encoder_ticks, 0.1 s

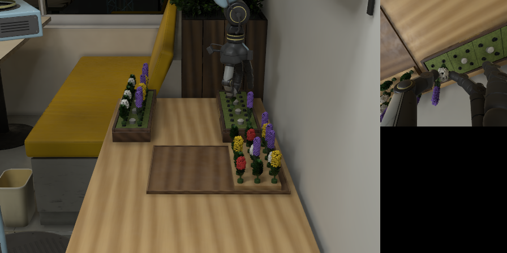R joints 15 62 -8 81 11 38 -60, 788 -258 167, -1 0 -100, 84 55 0, 22, tips 0 -23 176, 30 97 176, 0 22 178, -30 94 176. Torso joints 748. Base. Camera -223 -1707 780, 46 80 -39, 87 -50 0
2215,2756,1961,2967,2175,2482,1360,22,0,-23,176,30,97,176,0,22,178,-30,94,176,748,0,0,2048

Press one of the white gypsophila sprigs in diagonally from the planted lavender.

2216,2756,1962,2967,2174,2481,1358,7,0,-15,173,30,97,176,0,10,173,-30,94,176,748,0,0,2048
